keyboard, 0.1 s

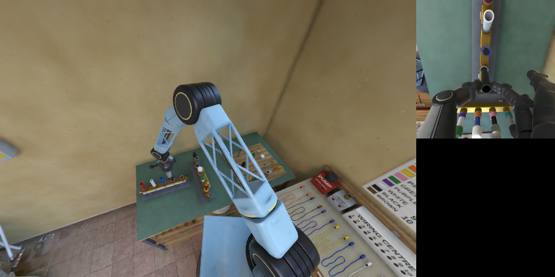R -274 895 501, -2 100 4, -32 -5 95, 15, tips 0 -19 175, 30 95 176, 0 19 177, -30 95 176. Base. Head 3 47. Camera 1103, 0 73 68, 100 0 0

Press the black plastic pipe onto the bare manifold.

> d1 f5 x15
